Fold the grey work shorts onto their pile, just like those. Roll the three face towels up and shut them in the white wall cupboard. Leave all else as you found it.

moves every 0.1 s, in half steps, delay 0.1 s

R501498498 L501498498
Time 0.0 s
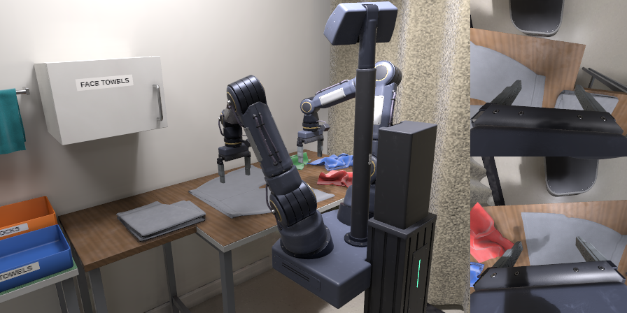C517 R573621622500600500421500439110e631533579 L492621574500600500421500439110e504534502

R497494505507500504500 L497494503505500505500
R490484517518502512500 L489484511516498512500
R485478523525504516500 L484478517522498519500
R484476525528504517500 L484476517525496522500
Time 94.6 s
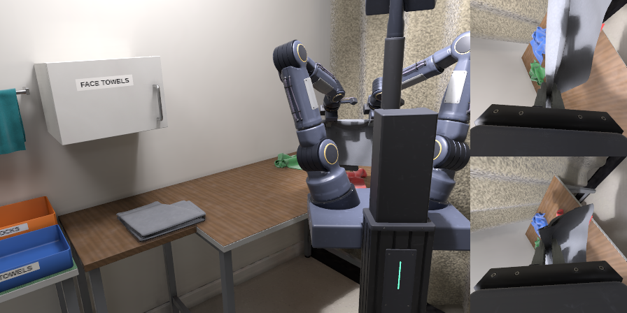C517 R642588639510572569490570429011e685513547 L597588645509571570490570430008e543511554

hold
hold
hold
hold
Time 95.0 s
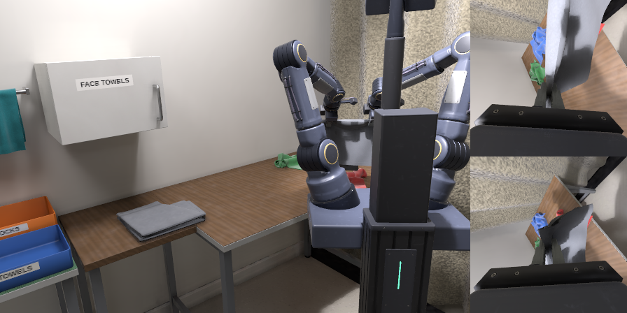C517 R642589639510572569490570429011e685513547 L597588645509571570490571430008e543511554

hold
hold
hold
hold
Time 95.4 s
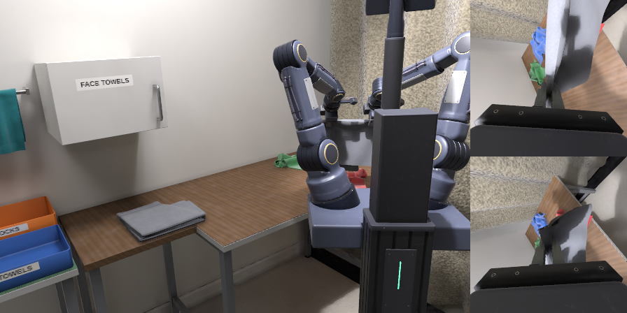C517 R642589639510572569490570429011e685513547 L597588645509571570490571430008e543511554

hold
hold
hold
hold
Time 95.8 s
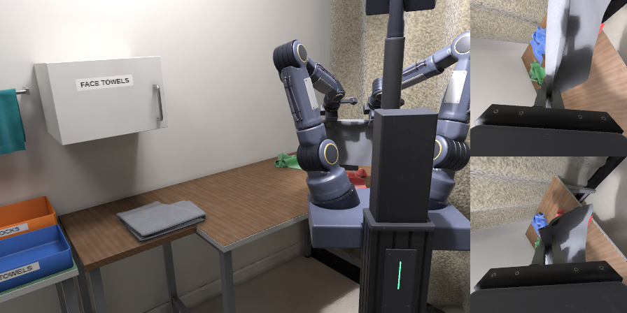C517 R642589639510572569490570429011e685513547 L597588645509571570490571430008e543511554

hold
hold
hold
hold
hold
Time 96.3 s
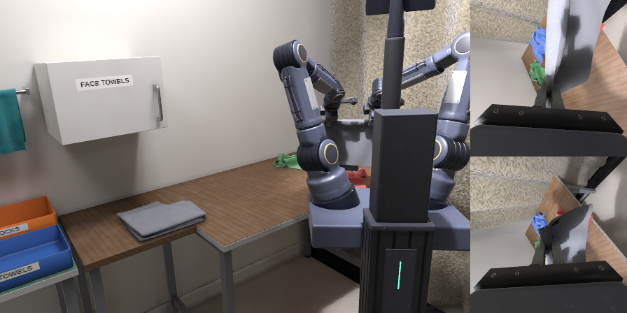C517 R642589639510572569490570429011e685513547 L597588645509571570490571430008e543511554

hold
hold
hold
hold
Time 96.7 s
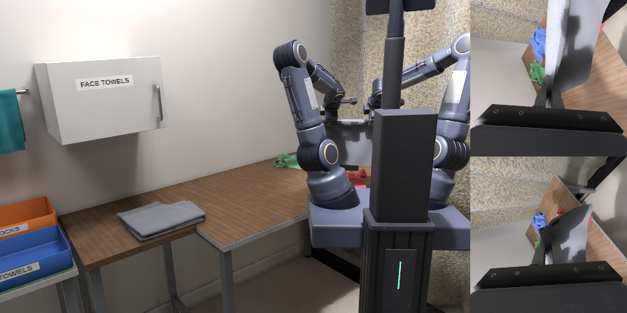C517 R642589639510572569490570429011e685513547 L597588645509571570490571430008e543511554

hold
hold
B499502503
B493509512
B485519526
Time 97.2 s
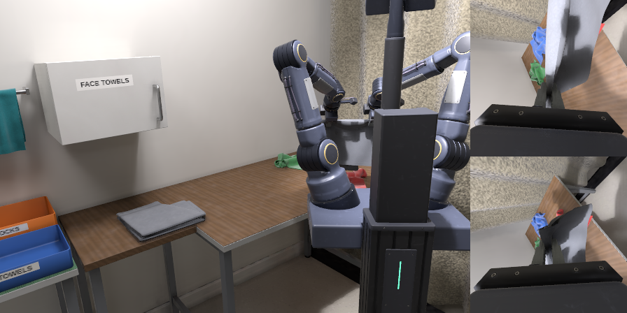C517 R641589639509572569491570429011e683513547 L596588645508571570490570430008e541511553

B476530541
B469539554
L495498497 B463546563
B460549568
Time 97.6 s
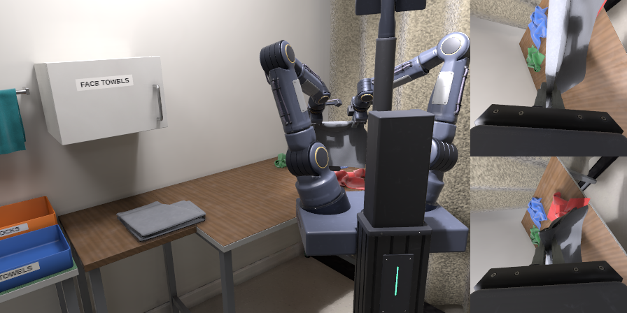C517 R611588633501572570500570428011e663513547 L566588633500571571499571429008e521511532

B458551571
L501498498 B459550570
B462547565
B468540555
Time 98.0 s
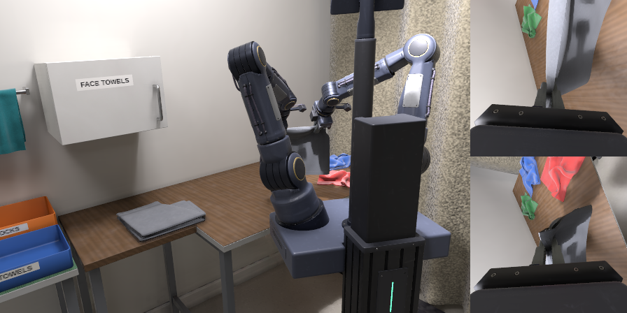C517 R567588615487572569514570430010e635513542 L523588607486571569513571430008e499511499

R504500501501500502495 B475531544
B484521529
B492511515
B498508508
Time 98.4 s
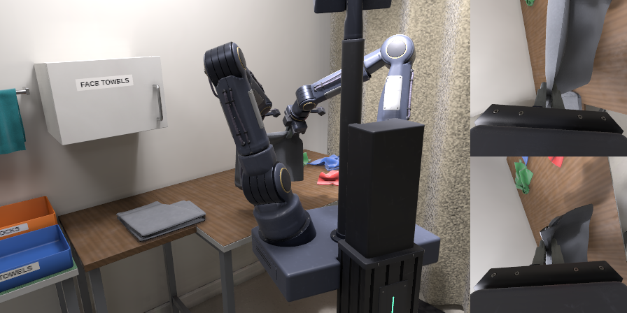C517 R544588602479571567521570432010e622513538 L501588588478571567521571433008e491511483

B502516513
R499498498 B503530523
B504544533
B504554541
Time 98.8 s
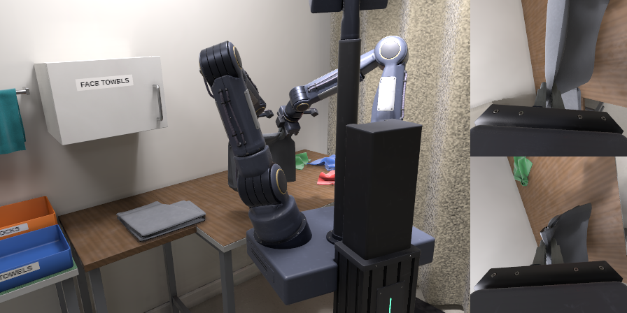C517 R531589599475571566524570433008e608513538 L489588584474571566524570433008e481511476

B504562547
B504564550
B504565551
B504561548
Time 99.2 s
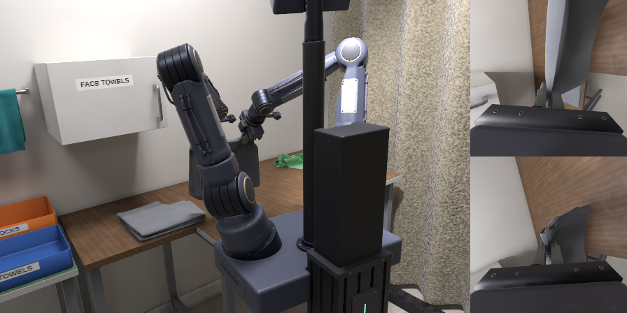C517 R491589586467571562533570437008e576513536 L451588565466571562533571437008e458511457

B504555542
B504543533
B503531524
B501517514
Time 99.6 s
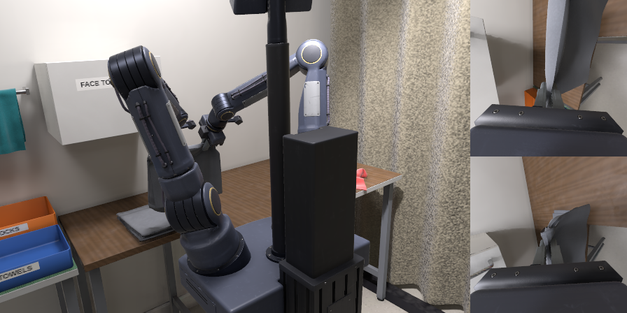C517 R459588571460571558540570441008e552513532 L422588545460571558540571442008e442511441

hold
hold
hold
hold
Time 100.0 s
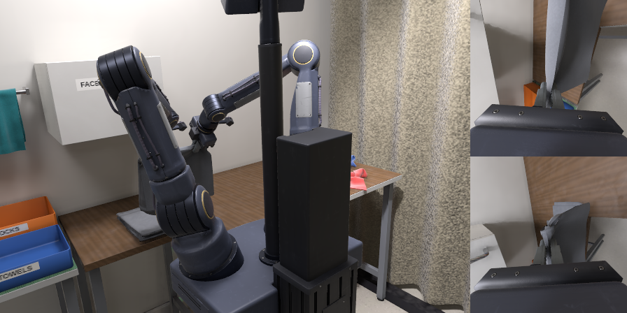C517 R456588569459571557541570442008e550513532 L420588543458571557541571442008e442511440

hold
hold
hold
hold
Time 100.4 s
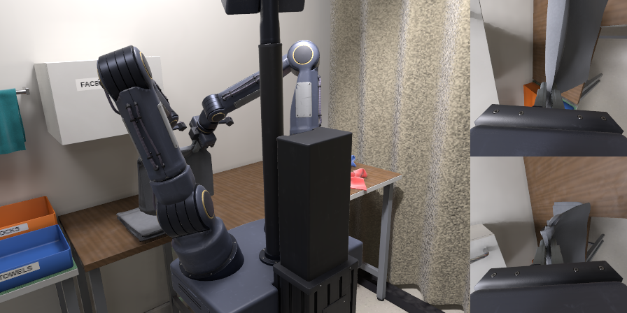C517 R456588569459571557541570442008e550513532 L419588543459571557541571442008e442511440

hold
hold
hold
hold
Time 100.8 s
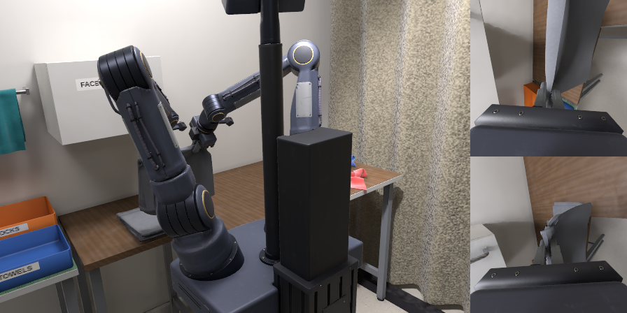C517 R456589569459571557541570442008e550513532 L419588543459571557541571442008e442511440

hold
hold
hold
hold
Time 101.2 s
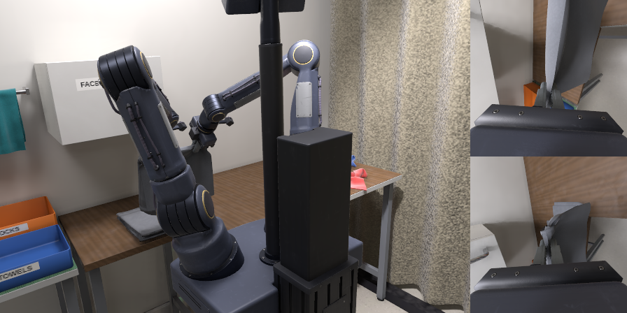C517 R456589569459571557541570442008e550513532 L419588543459571557541571442008e442511440

hold
hold
hold
hold
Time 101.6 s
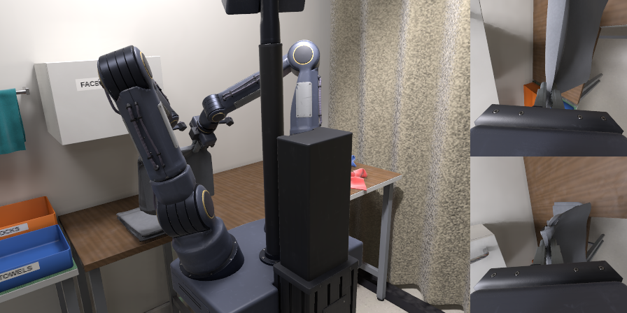C517 R456589569459571557541570442008e550513532 L419588543459571557541571442008e442511440

hold
hold
hold
hold
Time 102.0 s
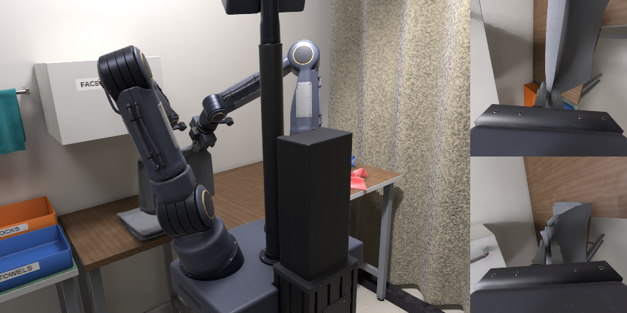C517 R456589569459571557541570442008e550513532 L419588543459571557541571442008e442511440

hold
hold
hold
hold
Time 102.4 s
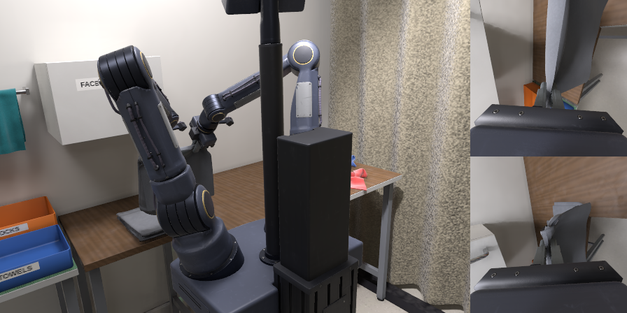C517 R456589569459571557541570442008e550513532 L419588543459571557541571442008e442511440

hold
R497500505502500501500 L497500503502500501500
R492502510505500503500 L492502510505498503500
R489504513507500504500 L489504513507498504500
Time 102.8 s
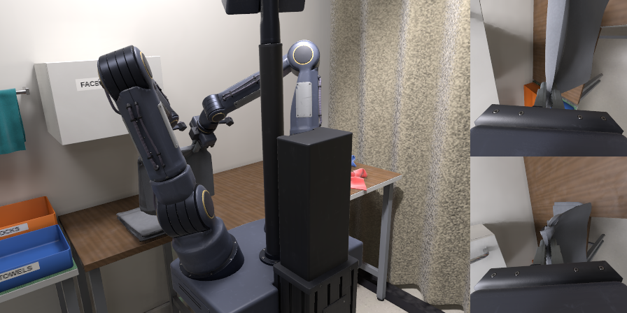C517 R455589570459571558541571442008e549513532 L418589544458570558540571443008e442511441

R491504513507498504500 L493510514e515496523
R491502513507498504500 L495514514505500503500e537490529
R492502515508500506500 L493506514507500504500e558486532
R490502515508500506500 L491504513507500504500e583486538
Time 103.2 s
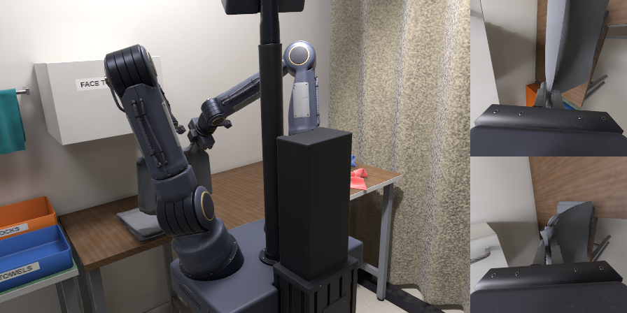C517 R453590573457567561539575446008e546513533 L417591547456567560539574445008e448510446

R488504518508500506500 L489512513505500505500e618492559
R487504520510500506500 L484502517510498508500e650504573
R485504523510498508500 L480492518513496509500e648518578
R485504521510498508500 L480490518513498509500
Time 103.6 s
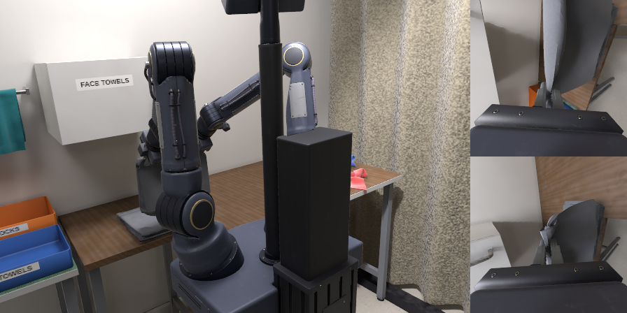C517 R450591577454561564536579450008e543514535 L414592551454562564536579450008e474510460

R478506527513498509500 L476502525515498510500
R473510536518498512500 L472508535518498512500
R468512544521498515500 L468510542521498515500e590592627
R465512547521498515500 L465512545523500515500e549588613
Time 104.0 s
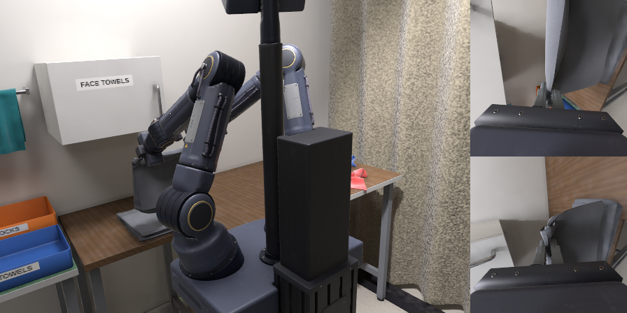C517 R445593584449551569530586459008e536516539 L409593557448551569530586459008e496524483

R465512545521500515500 L463514545521500515500e520576596
R465514545520500513500 L465516545518500514500e499564581
R465516545520500513500 L465518545518500512500e486556572
R466516544518500512500 L466518542518500512500e478552564
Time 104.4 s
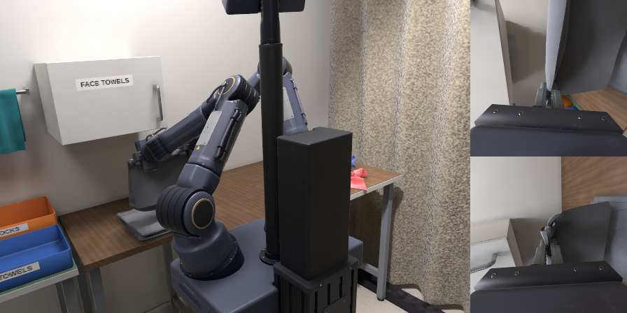C517 R437597594444536575521593471008e525523547 L401597567444536575521593471008e497538500

R466516544516500512500 L466516542518500512500e474550557
R465512547518500512500 L465514545518498512500e476560558
R465510547515500510500 L465510545515498510500e477562554
R467506546513500509500 L465506545513500509500e478558548
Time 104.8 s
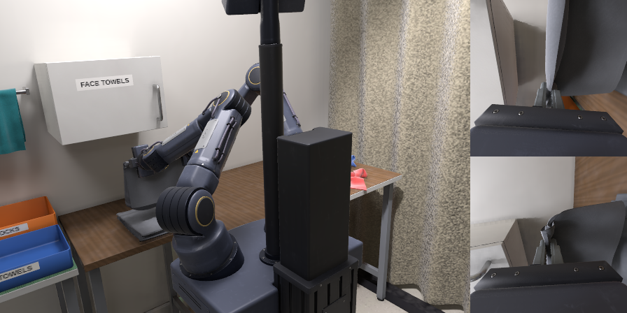C517 R430600604442523578514597482008e517531554 L394600577441523578513597482008e492548512

R467504546508500506500 L465504545510500506500e471548539
R466502544505500505500 L465502545e467536532
R463502547 L463502547505500503500
R463502547502500501500 L463500547
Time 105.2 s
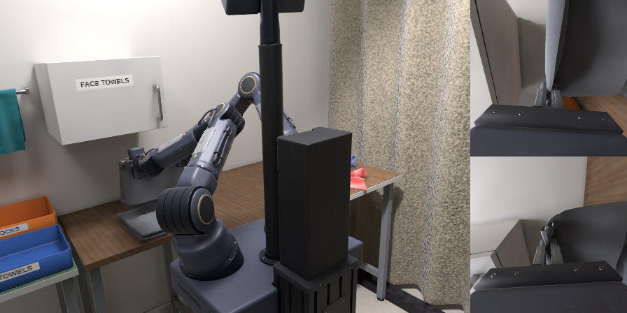C517 R422601614441516579509599487008e511538558 L386601587441517579510599487008e486556518

R465500547504500501500 L465502547
R465498547 L463498547502500501500e458526522
R473498536502500501500 L472498535
L488498516502500501500
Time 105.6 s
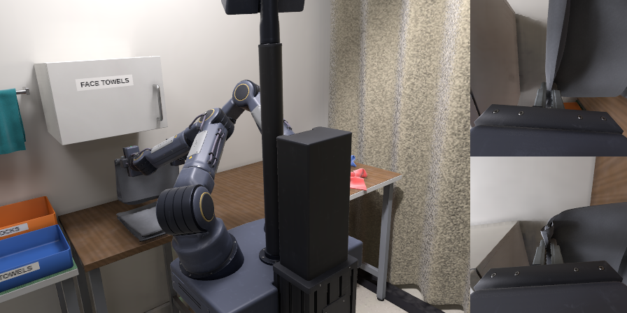C517 R414602624441515579509599488008e507543561 L378602597441515579509599488008e478561522

hold
R503496495
hold
hold
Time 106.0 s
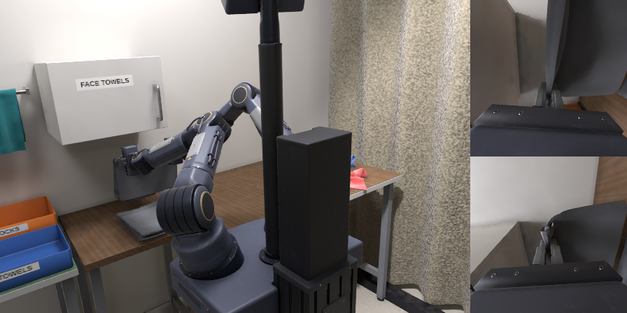C517 R414602625441514579509599489008e507544561 L378602598441514579509599489008e478561522

L499496496
R499498496
L499496496
hold
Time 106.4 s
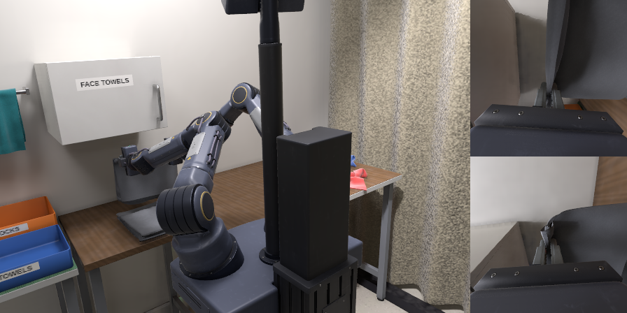C517 R413602625441515579509599488008e507544561 L378602598440514579509599489008e478561522

hold
hold
hold
hold
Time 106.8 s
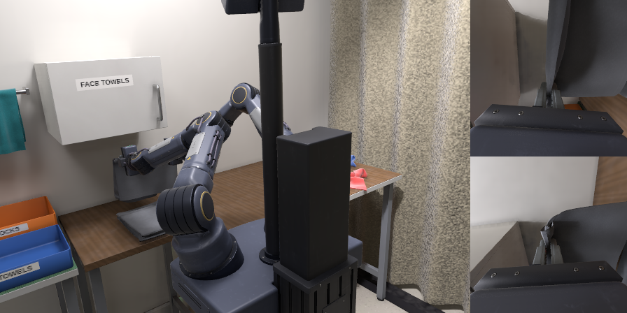C517 R413602625441515579509599488008e507544561 L377602598440514579509599489008e478561522

hold
hold
hold
hold
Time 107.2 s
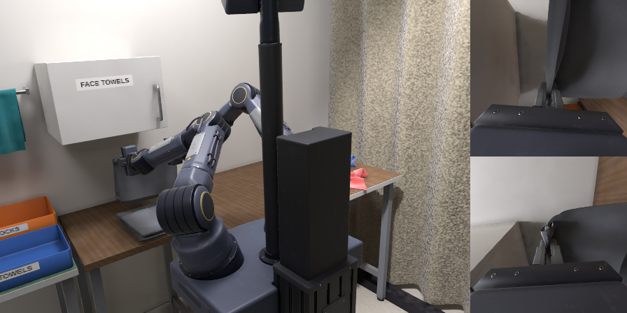C517 R413602625441515579509599488008e507544561 L377602598440514579509599489008e478561522

hold
hold
hold
hold
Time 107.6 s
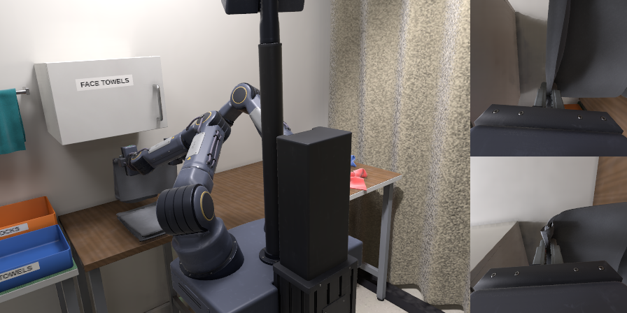C517 R413602625441515579509599488008e507544561 L377602598440514579509599489008e478561522

hold
hold
hold
hold
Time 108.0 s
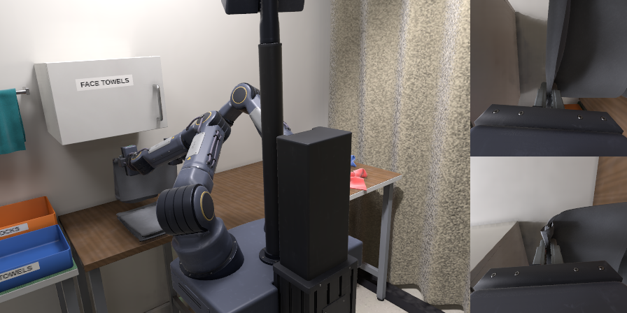C517 R413602625441515579509599488008e507544561 L378602598440514579509599489008e478561522

hold
hold
hold
hold
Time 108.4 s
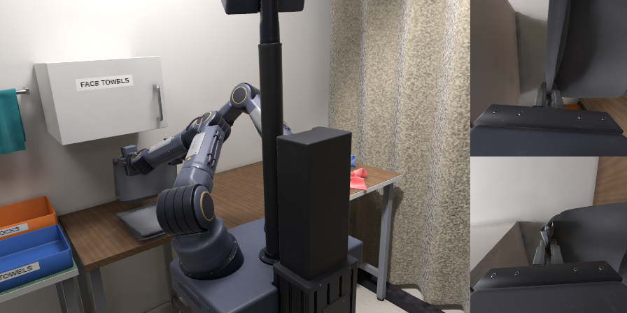C517 R413602625441515579509599488008e507544561 L378602598440514579509599489008e478561522

hold
hold
hold
hold
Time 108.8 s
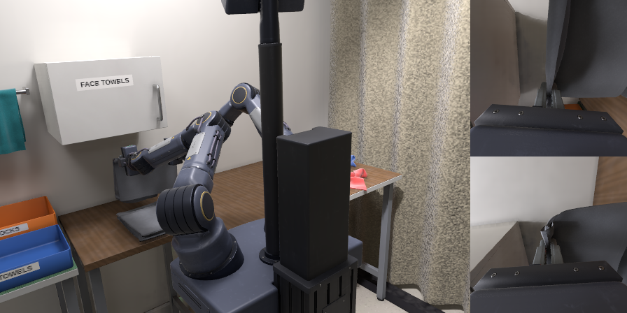C517 R413602625441515579509599488008e507544561 L377602598440514579509599489008e478561522

hold
hold
R503516495500500500500 L501518496500500500500
R504534493498498499500 L504536493498500499500
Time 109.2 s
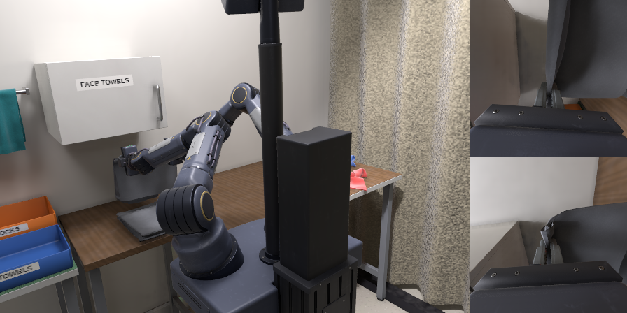C517 R413602625441514579509599488008e506544561 L378602598441514579509599489008e478561523

R508544490 L505544488498500499500
R509538487497500497500 L508538485495500497500e504522507
R514534482495500497500 L513536480495500497500
R518528476495500495500 L518532474495500495500
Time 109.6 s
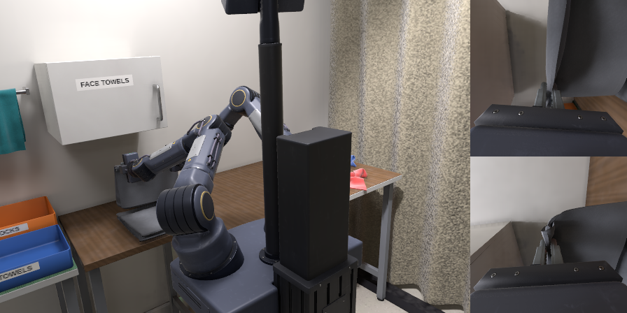C517 R415611623441518579511598486008e506547563 L379611596441518579511598485008e479565524

R523528471495500495500 L523530469495500495500
R524528467495500495500 L524526467495500497500
R525528464495502497500 L525528464495500497500
R525528464495502497500 L525528462495500495500e517500495
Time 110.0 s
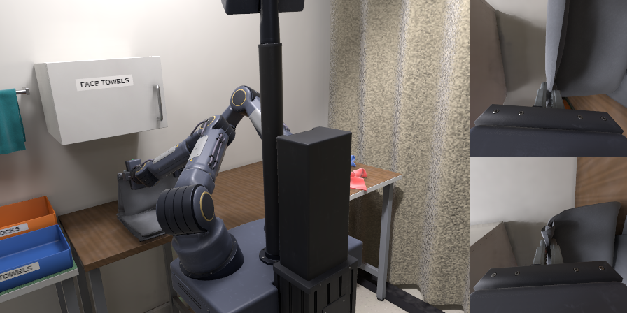C517 R419618617441523577514597482008e507546563 L383618590441523578513597481008e483564523

R524528467495500495500 L524526465495500495500e515500496
R525528468495500495500 L522528467495500495500e514500496
R523530469495500495500 L521530470495500495500e514504498
R521532470493500496500 L521532470495500495500
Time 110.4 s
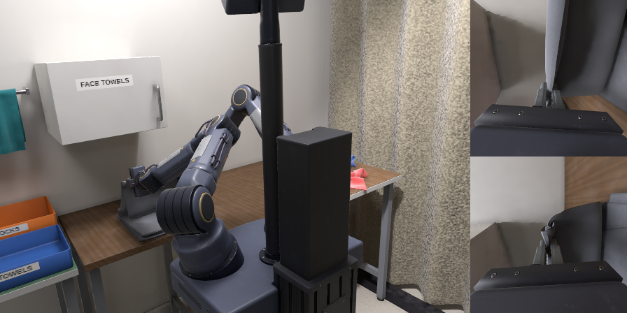C517 R424624611442528577517596478008e507546563 L388624584442528577517596477008e486564522

R521532470492500494500 L521532470493500496500
R521530471494500493500 L521530470493500496500
R521530471495500495500 L521532470492500494500
R521534470493500496500 L521532470494500493500e510506499
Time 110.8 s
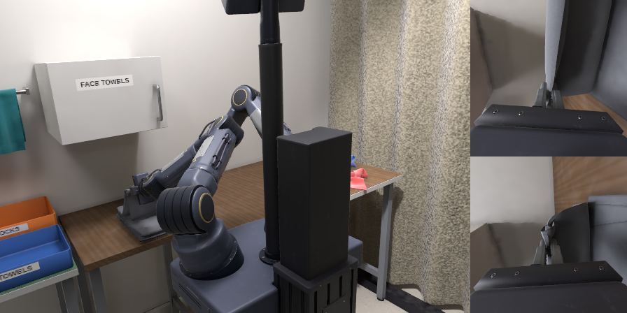C517 R429631605443534575521594473008e507546563 L393631578443534575520594472008e488564521

R519534472493500496500 L519532472495500495500
R521534471492500494500 L519534470493500496500
R521534471494500493500 L519536470492500494500
R519534472494500493500 L517534472492500494500
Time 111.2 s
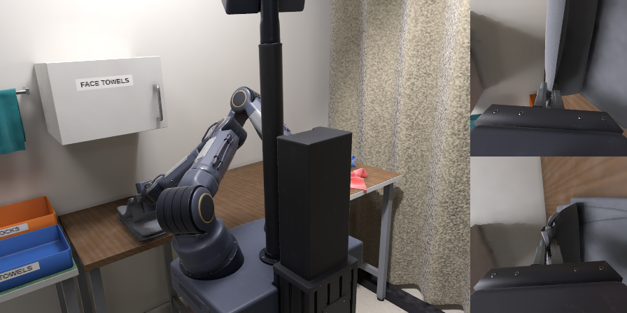C517 R433638599445540573524592468008e506548564 L397638572445539573523592468008e490566521

R518538474492500494500 L517536472492500494500e502508501
R518538474492500494500 L518536474492500494500e502508501
R518538474492500494500 L518538474492500494500e505510503
R518538474492500494500 L518538474492500494500e501510504
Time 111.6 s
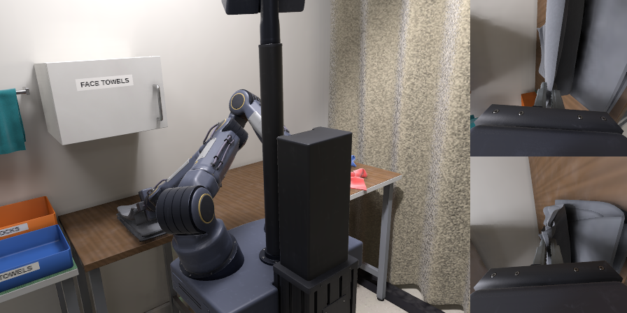C517 R437646594446546571528589464008e504551565 L401646567447546571527589463008e491568521

R518538476490500494500 L517540472492500494500e501510504
R518540476490500492500 L518540474492500494500e501510504
R518540474492500492500 L516540475492500494500e499510504
R517536477492500494500 L515536477492500494500e491500505
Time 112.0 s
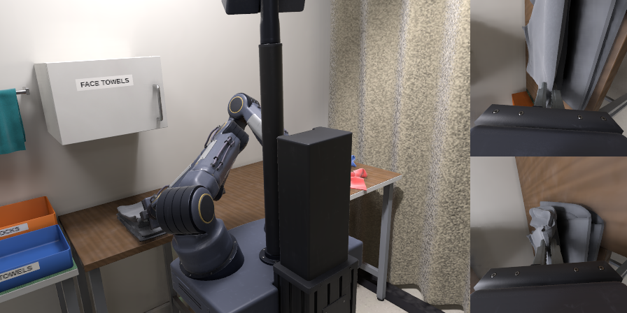C517 R440654589449553568532585458008e503554566 L404654562449552568531586458008e491570522

R508522485 L508524483e486494504
Le490494503
R501500498 L501502496
hold
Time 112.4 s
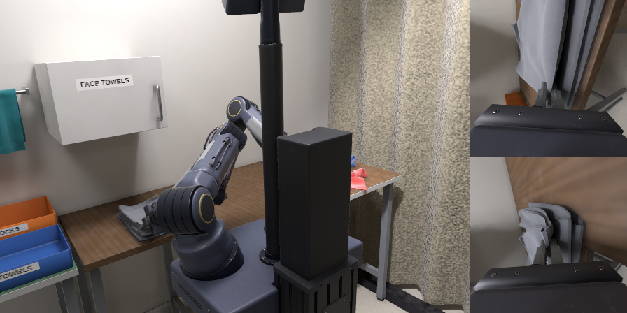C517 R442658587449555566533583456008e502556566 L406658560450554567532584456008e490570523

hold
hold
R504498493499502498500 L506498490498500499500
R509496487 L511498487
R512496484 L514498484495498497500
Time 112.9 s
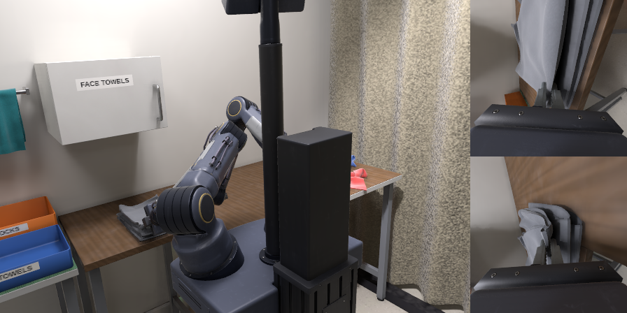C517 R443658586450556567533583455008e502555566 L407658559450555567533584456008e490569522

R512496484499500498500 L513498486
R508496490 L509498489
hold
hold
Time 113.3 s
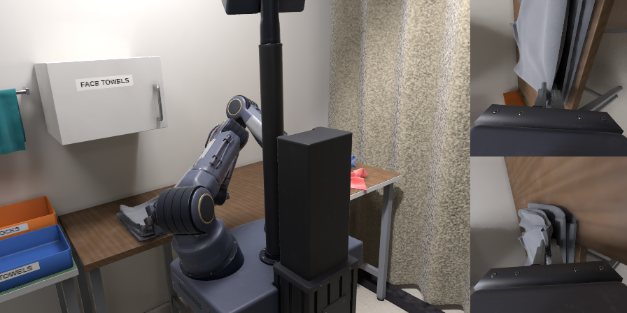C517 R444658584451556566534583455008e502555566 L408658557450556566534583455008e491567521

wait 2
R501492502500500500522 L501494502499502498522e500496500
R499486504501500502500 L499488504e498492499
R497486505 L497486505e493488498
R497490503 L497490503e491490498
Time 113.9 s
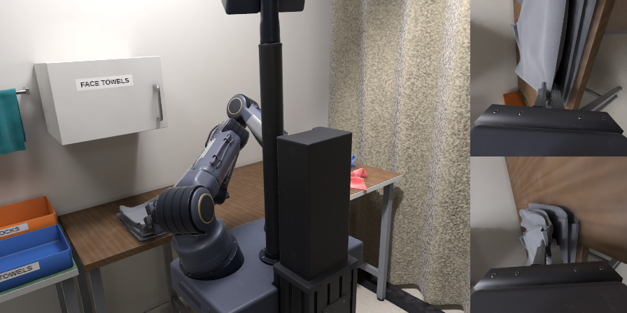C517 R444656585450556566533583455008e503553566 L408656558451557566534582454008e491566521

L498494501e494494500
R501496496 L501496498e498498501
R512498482 L512496484
R522498467 L523496469
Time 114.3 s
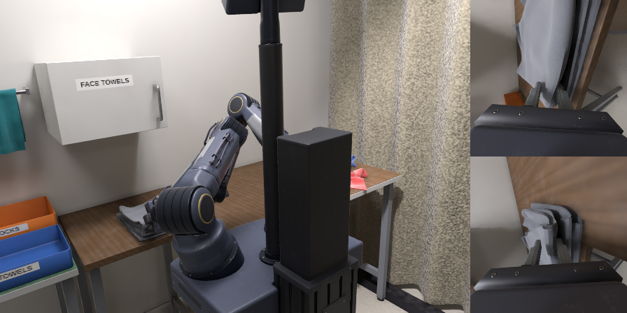C517 R444655585450556566533583455030e503553565 L408655558451557566534582454030e492565520

R527496462 L527494462
R525492462 L525492462
R524486467497500497500 L524488467498500499500e519486485
R524480467495500495500 L524482467495500495500e515470479
